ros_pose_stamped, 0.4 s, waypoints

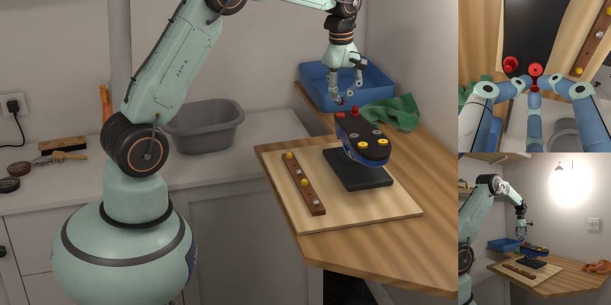R 482 263 1093, 1 0 -100, -99 13 -1, 9, tips 0 -12 146, 10 6 146, -12 7 146. Base. Camera 184 -1139 1690, 0 89 -46, 100 -4 -7
pose: {position: {x: 0.4821, y: 0.2634, z: 1.0933}, orientation: {x: -0.658, y: 0.753, z: -0.002, w: 0.003}}
gripper: {position: 0.0089}
thumb: {thumb_x: 0.0000, thumb_y: -0.0117, thumb_z: 0.1460}
index: {index_x: 0.0102, index_y: 0.0063, index_z: 0.1457}
middle: {middle_x: -0.0120, middle_y: 0.0067, middle_z: 0.1461}
base: {forward: 0.0000, left: 0.0000, turn_left: 0.000}

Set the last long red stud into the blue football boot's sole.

pose: {position: {x: 0.4826, y: 0.2593, z: 1.0843}, orientation: {x: -0.657, y: 0.754, z: -0.002, w: 0.003}}
gripper: {position: 0.0000}
thumb: {thumb_x: 0.0000, thumb_y: -0.0063, thumb_z: 0.1437}
index: {index_x: 0.0041, index_y: 0.0032, index_z: 0.1426}
middle: {middle_x: -0.0058, middle_y: 0.0026, middle_z: 0.1430}
base: {forward: 0.0001, left: 0.0000, turn_left: 0.000}
